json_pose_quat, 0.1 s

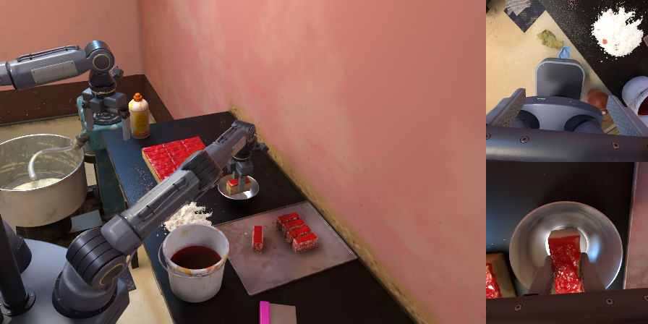R 656 -361 68, 0 1 -100, -70 -71 -1, 32. L 375 -44 362, 0 0 -100, 0 -100 0, 110. Camera -533 -733 1039, 78 24 -57, 34 -94 7
{"right": {"position": [0.656, -0.361, 0.068], "rotation": [0.003, -0.925, 0.380, 0.000], "gripper": 0.032}, "left": {"position": [0.375, -0.044, 0.362], "rotation": [0.001, -1.000, 0.000, 0.001], "gripper": 0.110}}

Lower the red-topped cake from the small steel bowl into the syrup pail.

{"right": {"position": [0.645, -0.362, 0.112], "rotation": [0.000, -0.925, 0.380, 0.000]}, "left": {"position": [0.375, -0.043, 0.362], "rotation": [0.000, -1.000, 0.000, 0.001]}}
